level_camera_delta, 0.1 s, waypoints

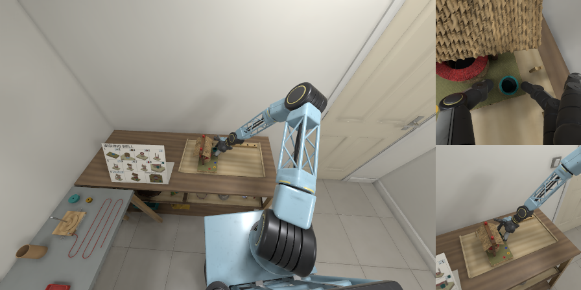R -19 933 739, -52 80 30, 35 -12 93, 56, tips 0 -43 176, 30 119 162, 0 36 178, -30 121 160. Camera 998, 0 77 64, 100 0 0

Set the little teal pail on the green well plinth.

R515469489500501500479t500512500i500506495m500488500r500503497
